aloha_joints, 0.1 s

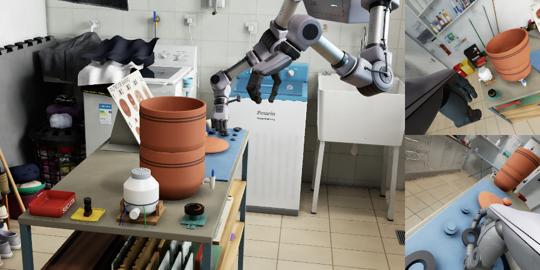R joints -12 37 61 90 -60 -103, 226 -465 8, -4 3 -100, 52 85 1, 18, tips 15 23 108, 23 69 109, 5 43 68, -11 40 60, -27 38 55. L joints 17 27 112 37 -90 -7, 530 350 386, 0 0 -100, -94 35 0, 24, tips 15 -27 125, 22 -67 126, 5 -67 125, -13 -66 121, -32 -68 109. Torso joints 743. Base. Camera 1363 1697 754, -41 -86 -29, -91 42 2
[0.305, 0.470, 1.954, 0.650, -1.573, -0.115, 0.25, 0.015, -0.027, 0.125, 0.022, -0.067, 0.126, 0.005, -0.067, 0.125, -0.013, -0.066, 0.121, -0.032, -0.068, 0.109, -0.209, 0.642, 1.058, 1.565, -1.040, -1.799, 0.19, 0.015, 0.023, 0.108, 0.023, 0.069, 0.109, 0.005, 0.043, 0.068, -0.011, 0.040, 0.060, -0.027, 0.038, 0.055, 0.743, 0.000, 0.000, 0.000]

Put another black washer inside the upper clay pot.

[0.305, 0.471, 1.954, 0.650, -1.573, -0.115, 0.25, 0.015, -0.028, 0.125, 0.022, -0.067, 0.126, 0.005, -0.067, 0.125, -0.013, -0.066, 0.121, -0.033, -0.067, 0.109, -0.258, 0.665, 1.163, 1.561, -1.024, -1.724, 0.04, 0.016, 0.027, 0.108, 0.023, 0.065, 0.108, 0.005, 0.043, 0.066, -0.011, 0.041, 0.059, -0.027, 0.039, 0.053, 0.743, 0.000, 0.000, 0.000]
